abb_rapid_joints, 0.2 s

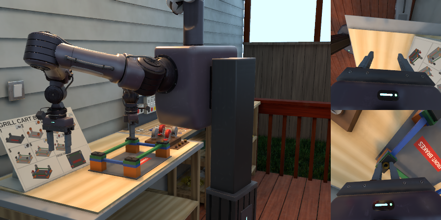R joints 90 23 -115 47 -71 17 58, 628 -261 105, -1 0 -100, -85 52 0, 21. L joints 122 59 -130 111 -73 11 61, 444 302 196, 0 0 -100, 97 22 0, 70. Torso joints 799. Base. Camera -647 1011 564, 63 -76 -18, -77 -63 0
T_ROB_R: MoveAbsJ [89.8,22.7,-114.8,46.8,-71.3,16.6,58.2], vmax, fine, tool0;
T_ROB_R: g_MoveTo 20.8;
T_ROB_L: MoveAbsJ [121.6,58.8,-129.8,111.0,-72.9,10.5,61.1], vmax, fine, tool0;
T_ROB_L: g_MoveTo 70.5;
Set_torso [799.5];
Set_base [0.0,0.0,0.0];

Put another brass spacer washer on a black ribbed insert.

T_ROB_R: MoveAbsJ [89.8,22.7,-114.8,46.9,-71.4,16.6,58.2], vmax, fine, tool0;
T_ROB_R: g_MoveTo 35.7;
